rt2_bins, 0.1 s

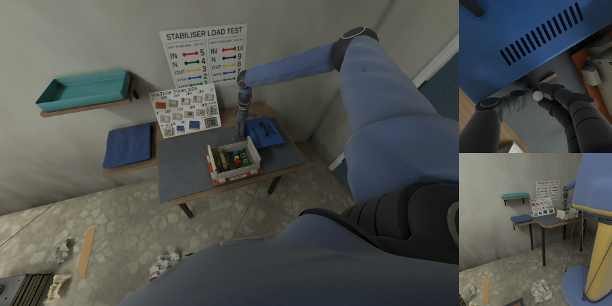R 825 -325 830, -5 4 -100, -81 58 7, 10, tips 0 -16 176, 15 16 178, -15 16 177. Base. Head -17 53. Camera 129 -29 1583, 58 -17 -80, -29 -96 0

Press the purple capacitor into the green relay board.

0 128 128 136 128 128 128 255 128 130 127 128 127 127 128 127 127 128 128 128 128 128
